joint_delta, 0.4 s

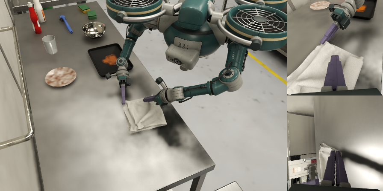R joints -48 35 11 107 126 -22 169, 264 -265 19, 81 38 -44, -40 -18 -90, 2. L joints 75 9 -115 86 124 -21 119, 247 -147 66, -20 -74 -64, -96 27 -1, 0. Torso joints 630. Camera 1094 150 977, -67 -24 -70, -35 93 1

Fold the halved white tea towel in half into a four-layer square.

R500502498499499502501498 L406423526362529429373501
